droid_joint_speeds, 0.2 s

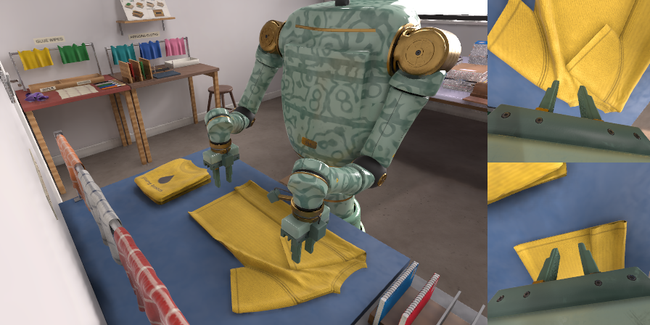R joints 19 20 -31 114 146 147 70, 373 -170 837, 1 0 -100, -100 0 -1, 35. L joints 16 -8 2 106 60 -158 154, 411 214 839, 0 -1 -100, -100 -1 0, 36. Torso joints 364. Base. Camera 813 526 1376, -53 -69 -50, -78 62 -4

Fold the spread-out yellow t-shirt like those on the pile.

[0.27, -0.14, 0.05, -0.45, 0.07, -0.09, -0.11, 0.68, 0.42, -0.03, -0.01, -0.62, -0.47, 0.51, -0.36, 0.67, 0.001, 0.000, 0.000, 0.00]
